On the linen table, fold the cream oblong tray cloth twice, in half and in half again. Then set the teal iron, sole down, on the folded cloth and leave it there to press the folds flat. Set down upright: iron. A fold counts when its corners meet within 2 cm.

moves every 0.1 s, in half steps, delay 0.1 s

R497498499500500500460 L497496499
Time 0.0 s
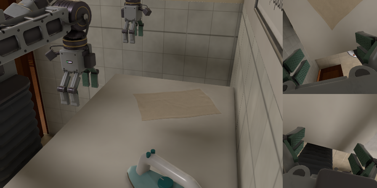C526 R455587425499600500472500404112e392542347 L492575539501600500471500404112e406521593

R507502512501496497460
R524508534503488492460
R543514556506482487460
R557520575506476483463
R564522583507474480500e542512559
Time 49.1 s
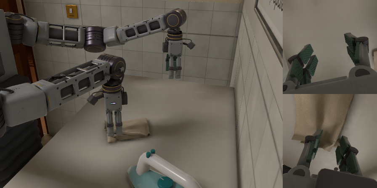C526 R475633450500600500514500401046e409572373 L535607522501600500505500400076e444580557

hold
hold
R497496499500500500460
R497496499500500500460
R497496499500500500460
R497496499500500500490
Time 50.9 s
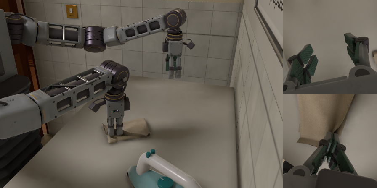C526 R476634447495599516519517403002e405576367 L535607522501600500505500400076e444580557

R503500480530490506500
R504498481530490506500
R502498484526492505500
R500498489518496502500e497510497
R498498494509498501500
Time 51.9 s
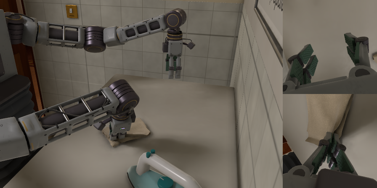C526 R478634441486588545526547416002e400584361 L535607522501600500505500400076e444580557

R499482492 L444508449496494491460e479520534
R503468486499498496500 L433510438494494490468e476520537
R511450483498486488500 L428512436494494490500e477528528
R520442486497472480500 L429512433492494490500e480532516
R526458501496460472500 L430512435493494492500e483530511
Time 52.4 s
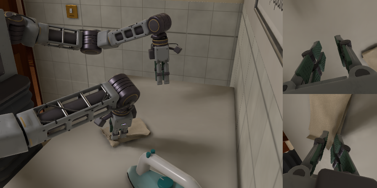C526 R479628439488589544532545417018e401581360 L520610508510599496510495401035e437587566

R526480518493452466500 L432512434493492492500
R527494526491448465500 L429512433492492490500
R526496529491448465500 L429510433492494490500
R523498527490450468500 L430510435492494490500
R525496525488450468500 L430510435492494490500
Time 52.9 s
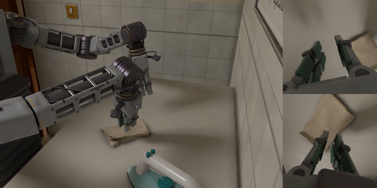C526 R487623444498594534576524440018e405576367 L502614491520598490516487402035e432595570

R525494527486446469500e516480535 L429512433492494490500
R525496527485446472500e517478538 L432512434493494492500
R525496525483448472500 L432512434493494492500
R525496525483448472500 L433514436492494490500
R525494527482446475500 L433528438492494490500
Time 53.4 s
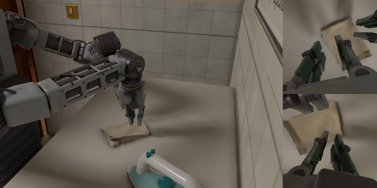C526 R495623451509597523599494484018e410571376 L483618473530594485520478405035e430602567

R523498527480446476500 L443540447493496492500
R523512527479448478500 L462542468496498495500
R524526523479452480500 L483536485
R515534516486468486500 L494520496
R504534505495488493500e501512513
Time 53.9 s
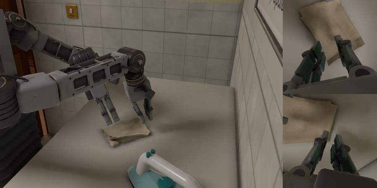C526 R503626459521597512590476537018e413569387 L471628461536591482522473406035e426610563

R497520497499498498500e500504506 Le503494503
L497496497
hold
hold
R496498501500500500482 L498498501
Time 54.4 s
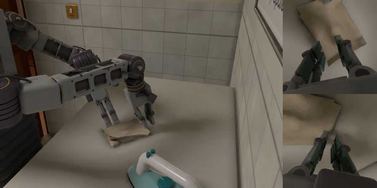C526 R504631459523597511587474542018e413570388 L471629461536591482522472406035e426610564

R491508499 L502508499
R487520499 L504518499
R489528498 L501522497
R495528498 L499518498
R497518499 L497510499
